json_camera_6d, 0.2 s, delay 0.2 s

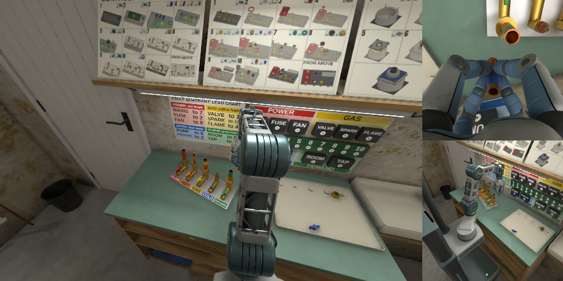R 147 116 755, 0 79 61, -24 -60 77, 9, tips 0 -13 157, 15 0 157, 0 15 157, -14 0 157. Base. Camera 735, 0 -79 -61
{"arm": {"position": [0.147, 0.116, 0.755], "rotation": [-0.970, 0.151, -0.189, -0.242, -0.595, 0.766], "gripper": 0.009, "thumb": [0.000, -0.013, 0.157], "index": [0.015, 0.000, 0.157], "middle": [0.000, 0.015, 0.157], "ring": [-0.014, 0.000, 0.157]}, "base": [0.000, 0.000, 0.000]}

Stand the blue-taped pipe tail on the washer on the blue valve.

{"arm": {"position": [0.054, 0.113, 0.765], "rotation": [-0.970, 0.149, -0.193, -0.244, -0.595, 0.766], "gripper": 0.000, "thumb": [0.000, -0.004, 0.152], "index": [0.001, 0.000, 0.150], "middle": [0.000, 0.000, 0.149], "ring": [0.000, 0.000, 0.149]}, "base": [0.000, 0.000, 0.000]}
